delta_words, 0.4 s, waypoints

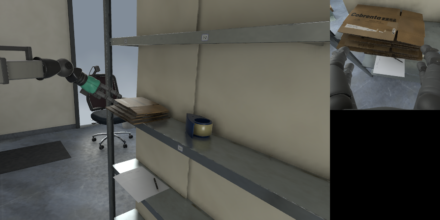R -266 210 1029, 56 57 60, 73 0 -68, 126, tips 18 -74 147, 18 74 146, -18 74 146, -18 -74 146. Camera 1242, 1 25 97, 100 -4 0

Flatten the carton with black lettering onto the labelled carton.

done
